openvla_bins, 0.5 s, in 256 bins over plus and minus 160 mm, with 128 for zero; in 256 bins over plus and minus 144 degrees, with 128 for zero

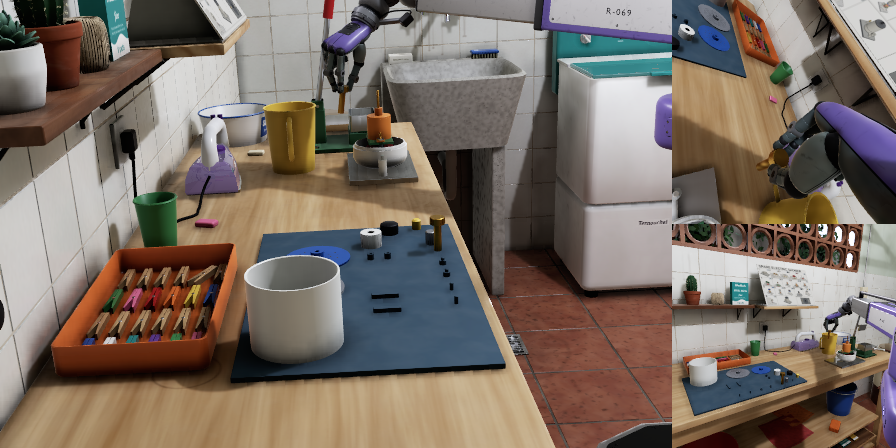R 15 -294 1803, -10 92 37, -73 19 -66, 17, tips 15 30 122, 24 62 123, 7 62 123, -8 28 64, -17 31 56. Base. Camera 513, -6 -95 -32

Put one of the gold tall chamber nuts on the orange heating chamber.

172 93 200 126 137 129 5 128 128 128 128 128 128 128 128 128 128 128 128 128 128 128 128 128 128
